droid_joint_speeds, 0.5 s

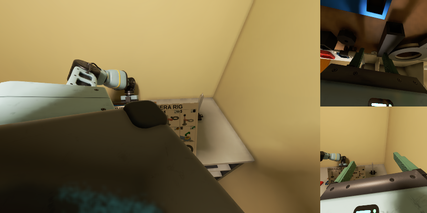R joints 87 33 -22 137 -111 69 22, 376 -69 1371, 52 85 -6, 84 -50 20, 110. L joints 83 88 -106 66 -52 86 21, 215 615 853, -29 -53 -80, 84 -54 5, 53. Torso joints 474. Base. Head 57 43. Camera 108 63 1400, 39 62 -68, 84 -54 0

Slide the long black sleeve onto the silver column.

[-0.02, 0.02, 0.03, 0.02, 0.02, -0.01, 0.00, 0.00, 0.03, 0.06, 0.05, 0.06, -0.02, 0.06, 0.01, 0.51, 0.001, 0.001, 0.001, -0.001, 0.00, 0.00]
